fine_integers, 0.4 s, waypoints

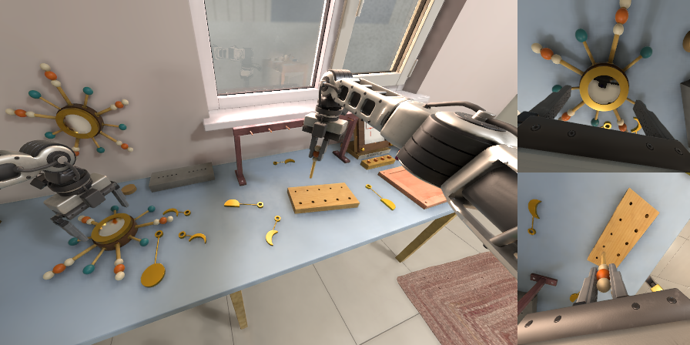R 610 -136 180, -6 4 -100, -55 -83 0, 20. L 382 467 80, -1 0 -100, 97 -23 -1, 110. Base. Camera 125 8 487, 78 7 -63, 9 -100 0
60996,-13563,18005,-29870,8992,1092,1968,38209,46679,8036,-24628,-19420,158,10952,0,0,0

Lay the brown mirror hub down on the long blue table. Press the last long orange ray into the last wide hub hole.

61019,-13546,17989,-29871,8997,1096,0,38226,46757,1543,-24668,-19370,37,11000,7,-2,-4
